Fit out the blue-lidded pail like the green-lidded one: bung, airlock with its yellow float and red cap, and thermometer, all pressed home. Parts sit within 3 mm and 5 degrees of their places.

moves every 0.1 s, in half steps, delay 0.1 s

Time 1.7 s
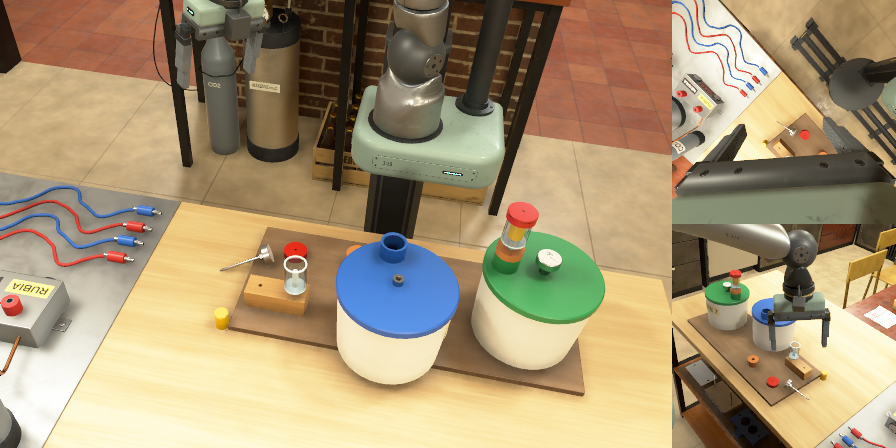C543 R460624462483599501574512566110e536551522

hold
B500503500
B500512500
B500525500
B500537499
B500547499
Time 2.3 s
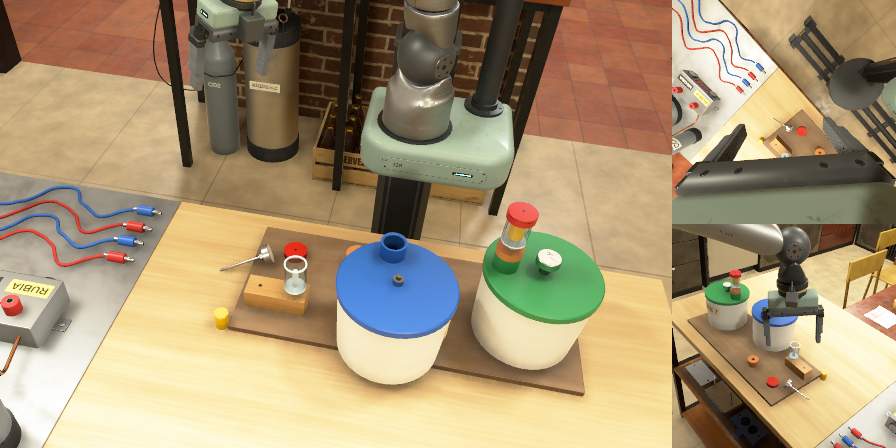C543 R470624461483599501574512566110e545551521

B500554499
B500559499
B500562499
B500562499
B500560499
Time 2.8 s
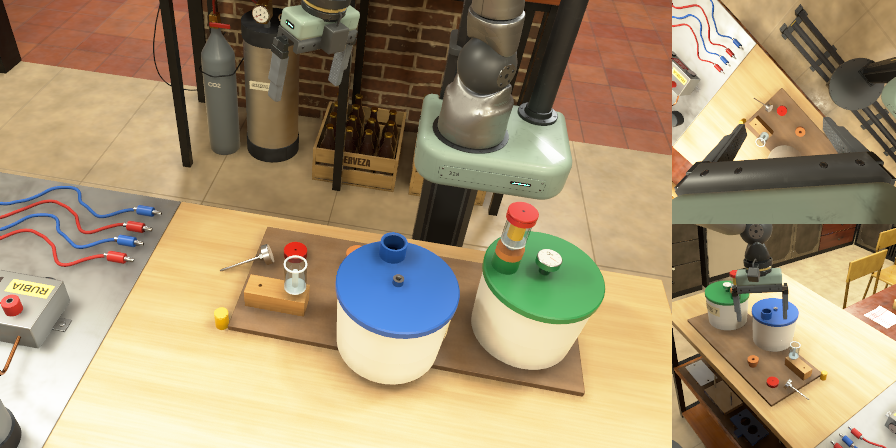C543 R499624456483599501574512566110e571551516

B499556499
B499549500
B500540500
B500529500
B500518499
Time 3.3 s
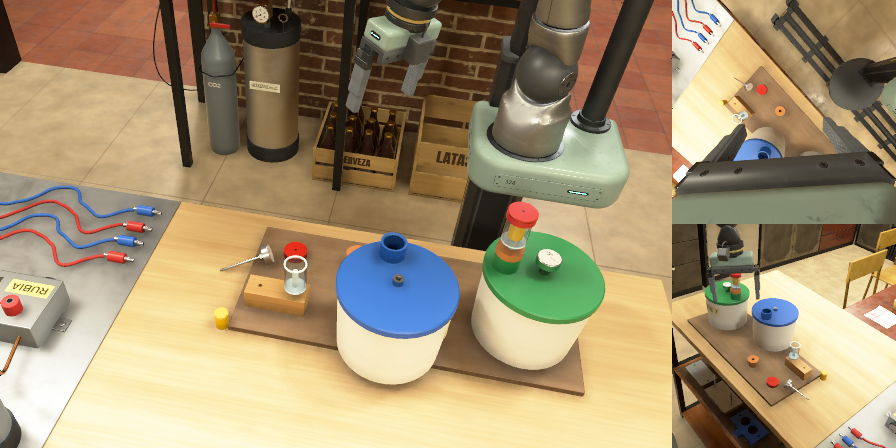C543 R526624451483599501574512566110e600551511

hold
hold
hold
hold
hold
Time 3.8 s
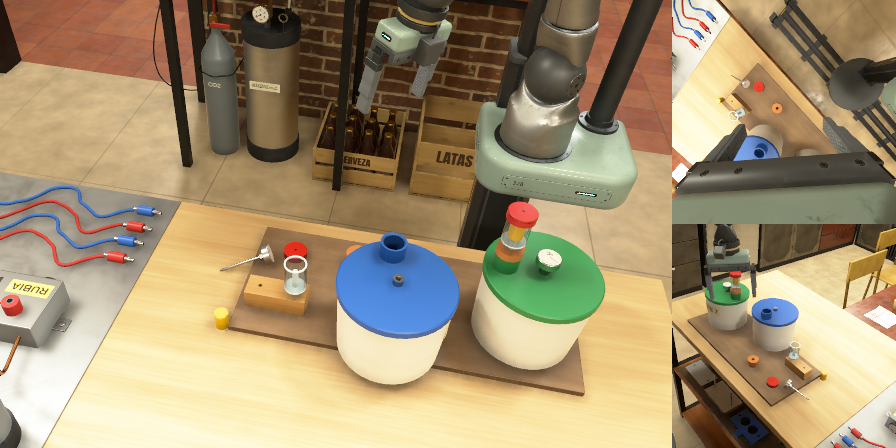C543 R528624451483599501574512566110e604551511

R500502500500502500460
R501510497496508500460
R499520494490516499477
R497538490483530498500
R496556484476546498500
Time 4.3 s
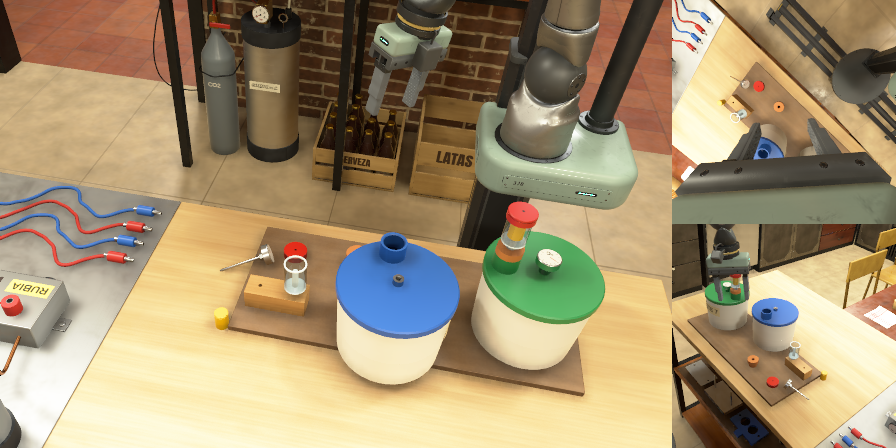C543 R528627450483599498580515558065e604551511

R495572480469560497500
R493584476461568497500
R492588474460572498500
R492586477461572497500
R492586477460572495500
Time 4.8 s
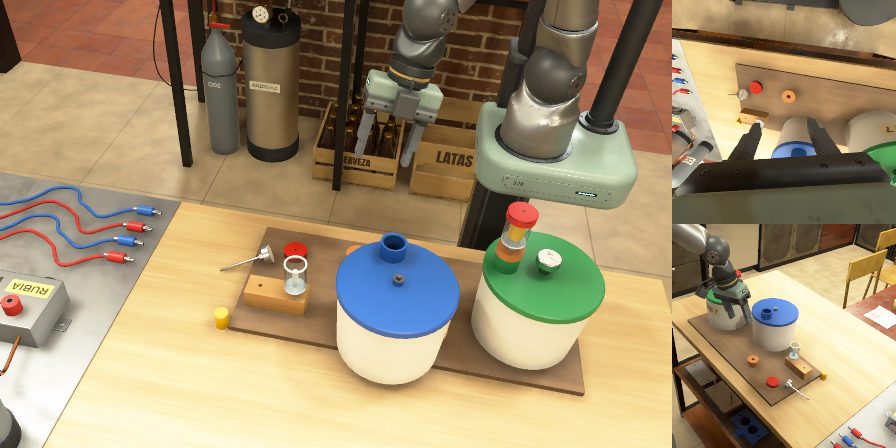C543 R526649444478595477598521494065e601552509

R490586478459572496500
R488586479460572498500
R488584479464568497500
R488578484474548499500
R489568485484526500500
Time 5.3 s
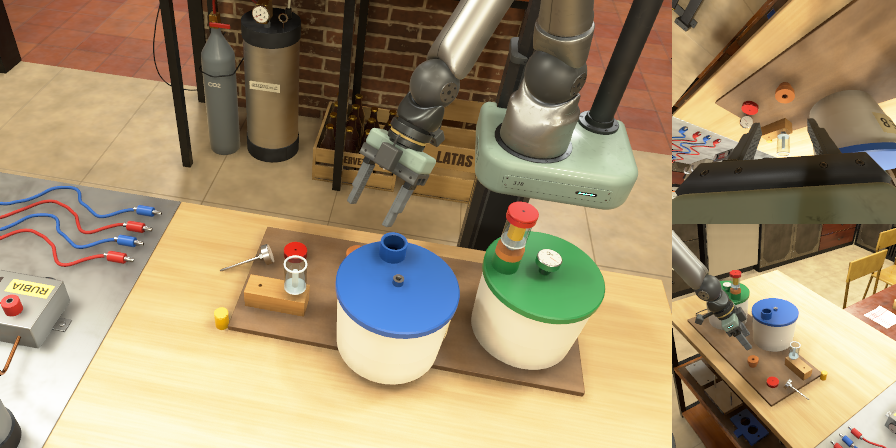C543 R523673438461585464572504431065e593555501

R491548492493512499500
R494530494
R498512497
hold
R502500499
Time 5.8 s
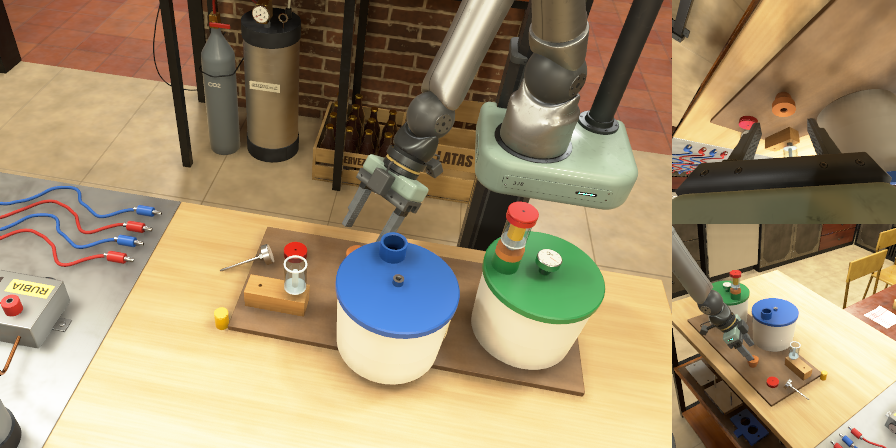C543 R522682436458583463566500425065e584560494

hold
hold
R496510498
R494520494
R491530492
R490536490
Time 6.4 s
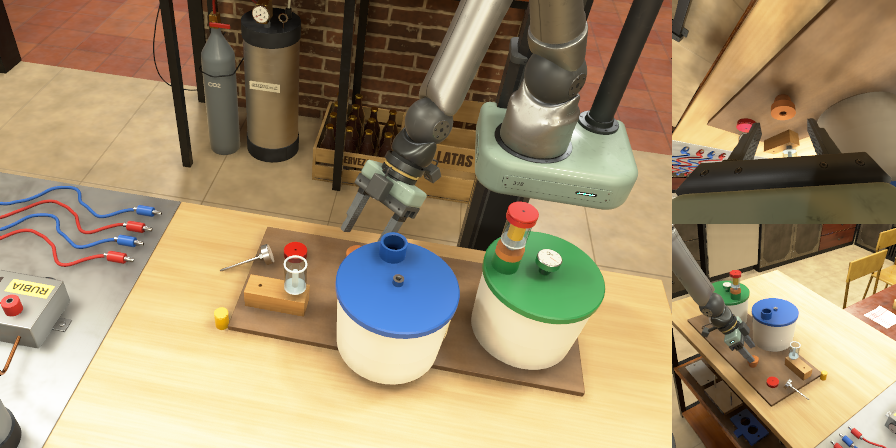C543 R521685435458583463566500425065e582561493

R491532492
R494520494
R498510497
hold
hold
